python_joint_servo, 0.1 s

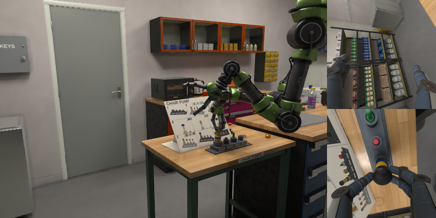R joints -41 22 84 -36 -94 -113, 515 83 145, -5 1 -100, -84 54 4, 29, tips 0 -23 144, 12 23 145, -12 23 146. L joints 23 2 138 1 -110 0, 526 412 367, 87 36 -34, -31 -14 -94, 126, tips 0 75 145, 12 -74 147, -12 -74 147. Torso joints 815. Base. Camera -13 1423 537, 56 -81 -19, -82 -57 -2
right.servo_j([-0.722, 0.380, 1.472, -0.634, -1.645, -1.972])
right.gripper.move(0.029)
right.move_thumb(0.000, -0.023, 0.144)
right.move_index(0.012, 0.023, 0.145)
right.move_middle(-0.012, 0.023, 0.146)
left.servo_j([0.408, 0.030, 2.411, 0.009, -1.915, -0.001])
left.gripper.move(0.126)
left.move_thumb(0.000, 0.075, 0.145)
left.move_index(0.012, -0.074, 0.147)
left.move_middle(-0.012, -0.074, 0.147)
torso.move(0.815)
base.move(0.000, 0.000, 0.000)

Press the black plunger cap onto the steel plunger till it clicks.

right.servo_j([-0.721, 0.376, 1.444, -0.632, -1.625, -1.960])
right.gripper.move(0.014)
right.move_thumb(0.000, 0.005, 0.132)
right.move_index(0.012, -0.002, 0.135)
right.move_middle(-0.012, -0.002, 0.137)
left.servo_j([0.407, 0.034, 2.409, 0.008, -1.918, -0.001])
